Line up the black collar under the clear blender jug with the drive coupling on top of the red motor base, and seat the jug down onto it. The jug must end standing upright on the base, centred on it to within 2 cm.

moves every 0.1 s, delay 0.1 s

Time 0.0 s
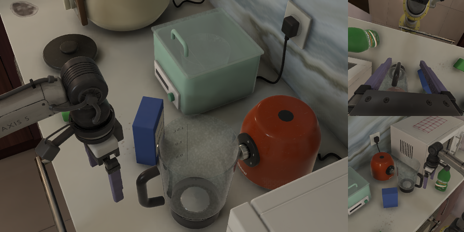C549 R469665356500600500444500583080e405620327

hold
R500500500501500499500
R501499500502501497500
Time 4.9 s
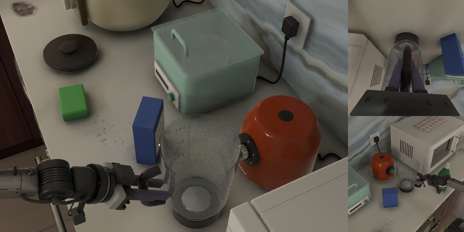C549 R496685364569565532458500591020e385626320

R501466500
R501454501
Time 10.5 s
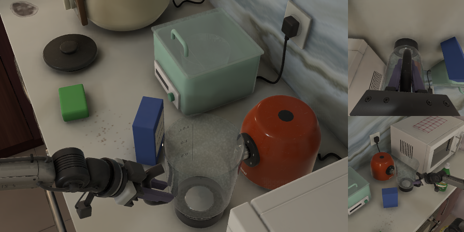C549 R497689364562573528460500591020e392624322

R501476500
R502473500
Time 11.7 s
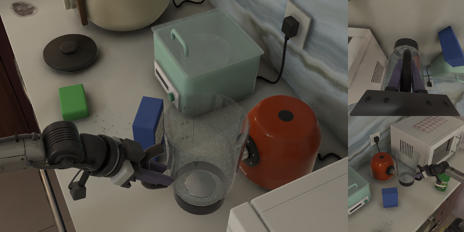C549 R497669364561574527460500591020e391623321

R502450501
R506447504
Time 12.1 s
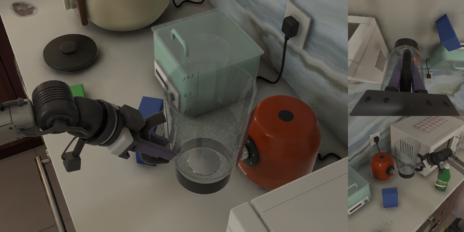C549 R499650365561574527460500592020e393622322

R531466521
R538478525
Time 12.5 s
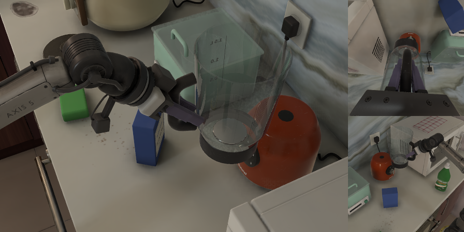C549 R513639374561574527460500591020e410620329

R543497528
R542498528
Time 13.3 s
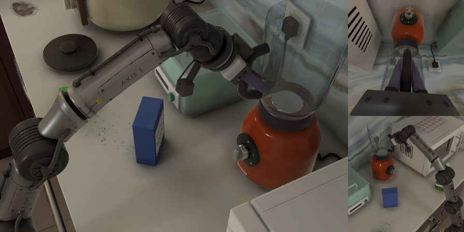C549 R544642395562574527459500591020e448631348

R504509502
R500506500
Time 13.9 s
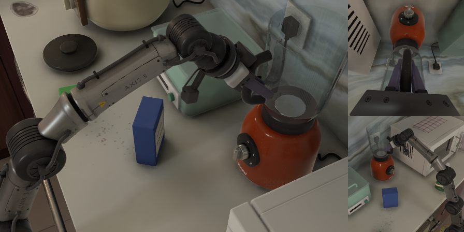C549 R545647396562573528460500591020e447631348

hold
R501501500500500500540
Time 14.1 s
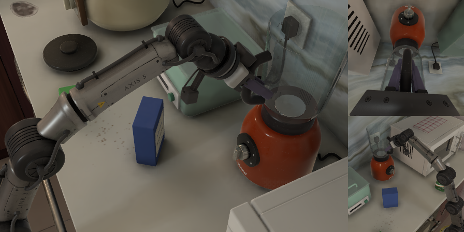C549 R545647396563573528460500591020e447631348

R501501500500500500540
R501500500500500500540
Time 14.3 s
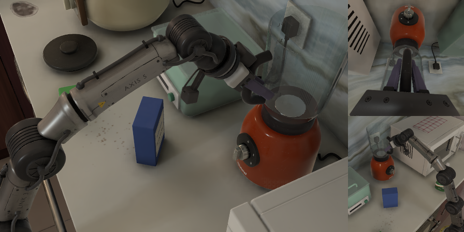C549 R546647396563573528460500591031e447631348

R500500500500500500540
R496498499500500500527
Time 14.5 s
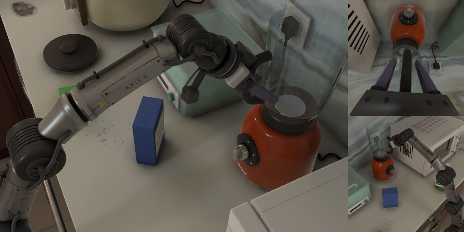C549 R546646396563573528460500591067e447631348

R492496497
R485490493
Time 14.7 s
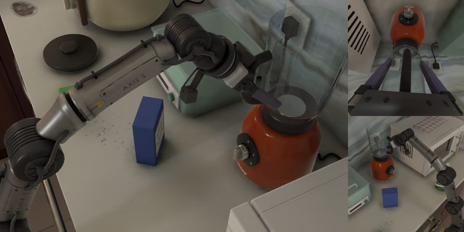C549 R544645395563573528460500591080e446630347

R478486490
R470481487
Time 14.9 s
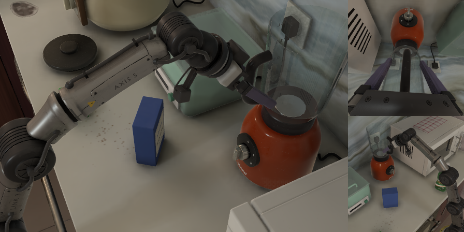C549 R539642393563573528460500591080e441628345

R467480485
R469480486
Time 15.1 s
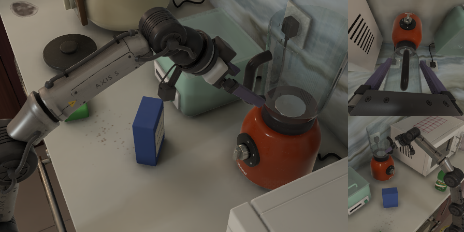C549 R534639391563573528460500591080e438626344

R474484488
R482488492
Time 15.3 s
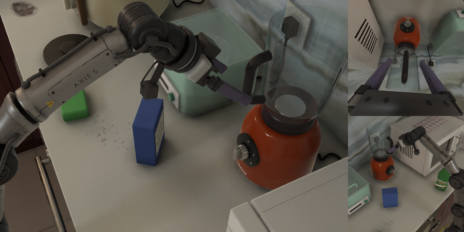C549 R526634387563573528460500591080e430623340

R489493495
R495498498
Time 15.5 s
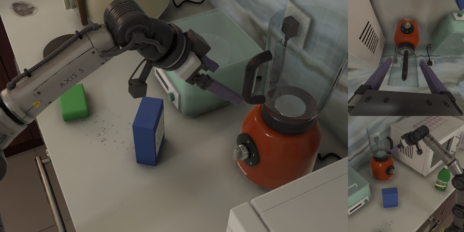C549 R524633386563573528460500591080e428623339

hold
hold
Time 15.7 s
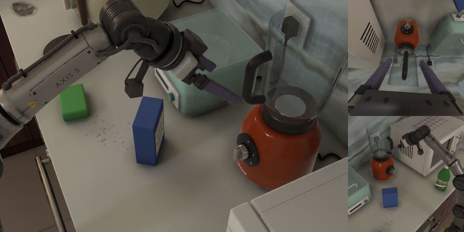C549 R523632386563573528460500591080e428623339

hold
hold
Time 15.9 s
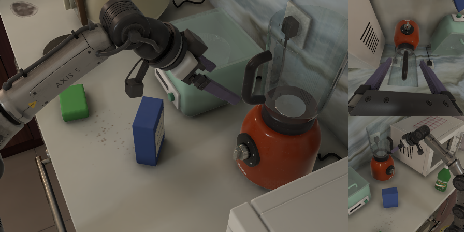C549 R523632386563573528460500591080e428623339

hold
hold
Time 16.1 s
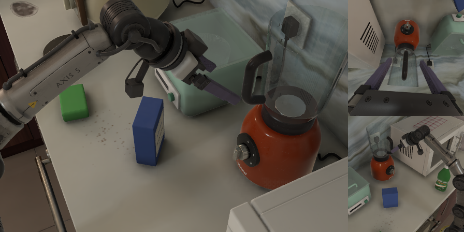C549 R523632386563573528460500591080e428623339

hold
hold
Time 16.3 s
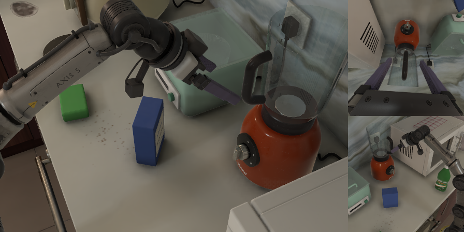C549 R523632386563573528460500591080e428623339

done
